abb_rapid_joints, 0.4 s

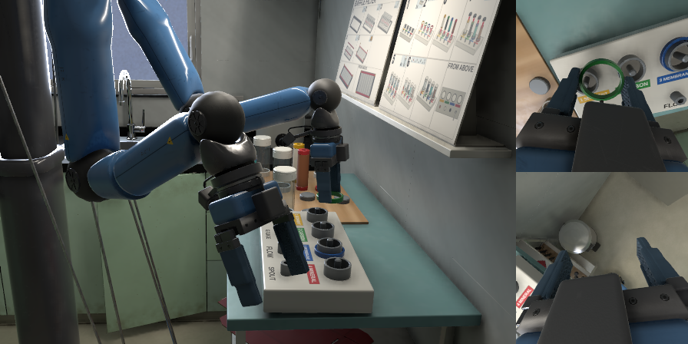R joints 42 -5 127 -1 -93 1, 376 -486 178, 34 -32 -88, -68 -73 0, 94. L joints -26 25 83 0 -101 -3, 553 -18 135, 11 -6 -99, -49 -87 -1, 61. Torso joints 800. Base. Camera 310 -1028 486, 7 96 -28, 100 -7 2
T_ROB_R: MoveAbsJ [42.0,-4.9,126.5,-0.6,-93.5,0.6], vmax, fine, tool0;
T_ROB_R: g_MoveTo 94.0;
T_ROB_L: MoveAbsJ [-26.2,25.1,83.3,0.1,-101.3,-3.3], vmax, fine, tool0;
T_ROB_L: g_MoveTo 61.2;
Set_torso [800.4];
Set_base [0.0,0.0,0.0];

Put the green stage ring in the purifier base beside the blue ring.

T_ROB_R: MoveAbsJ [41.9,-5.0,126.6,-0.6,-93.5,0.7], vmax, fine, tool0;
T_ROB_L: MoveAbsJ [-32.2,25.3,78.8,0.0,-97.0,-0.2], vmax, fine, tool0;
T_ROB_L: g_MoveTo 56.8;
Set_base [0.0,0.2,0.0];
